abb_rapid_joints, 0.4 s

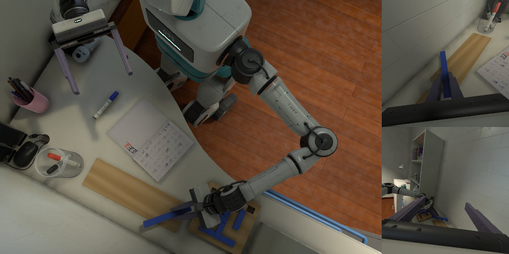R joints 67 21 -18 129 -106 74 16, 396 23 433, 39 92 -9, 92 -39 7, 128. L joints 89 88 -94 105 -81 41 -15, 536 399 74, 63 -32 -71, -46 -89 0, 21. Torso joints 212. Base. Camera 429 350 1104, -14 -12 -98, -69 72 1
T_ROB_R: MoveAbsJ [66.7,21.2,-18.0,129.0,-106.2,74.2,16.3], vmax, fine, tool0;
T_ROB_R: g_MoveTo 128.0;
T_ROB_L: MoveAbsJ [88.7,87.8,-94.1,104.9,-80.8,40.7,-15.3], vmax, fine, tool0;
T_ROB_L: g_MoveTo 20.7;
Set_torso [212.1];
Set_base [0.0,0.0,0.0];

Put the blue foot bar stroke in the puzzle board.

T_ROB_R: MoveAbsJ [66.7,21.2,-18.1,129.0,-106.2,74.3,16.4], vmax, fine, tool0;
T_ROB_L: MoveAbsJ [87.9,92.2,-93.2,117.5,-108.3,42.4,22.8], vmax, fine, tool0;
T_ROB_L: g_MoveTo 0.0;
Set_base [-0.3,0.0,0.0];
